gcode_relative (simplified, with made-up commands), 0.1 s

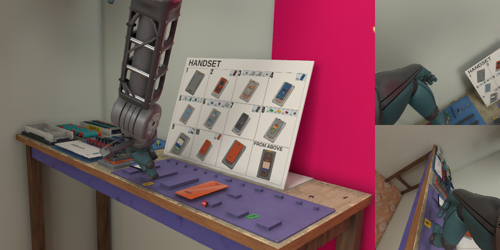R 185 -322 24, 49 -1 -87, 27 95 14, 8, tips 17 30 106, 18 62 108, 6 43 74, -10 40 66. L 340 -21 445, 0 0 -100, -100 0 0, 96, tips 15 12 123, 21 -106 124, 4 -106 125, -13 -107 122. Base. Camera -343 -997 296, 68 71 -18, 73 -69 2

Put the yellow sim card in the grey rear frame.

T1 G91 G1 X0.8 Y-0.5 Z-1.7 A-2.0 B-1.5 C2.7 S5.7
T1 M100 (index) -0.1 2.4 2.2
